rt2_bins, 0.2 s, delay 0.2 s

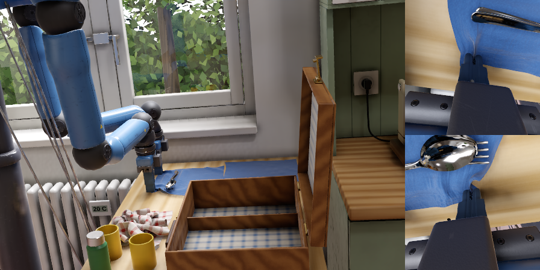R 329 38 13, 0 0 -100, -54 -84 0, 2. L 412 174 13, 0 0 -100, -54 -84 0, 2. Base. Camera -185 -1514 659, 41 87 -28, 89 -45 -10

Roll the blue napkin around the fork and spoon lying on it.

0 129 129 128 128 128 128 241 127 127 128 128 128 128 240 128 128 128
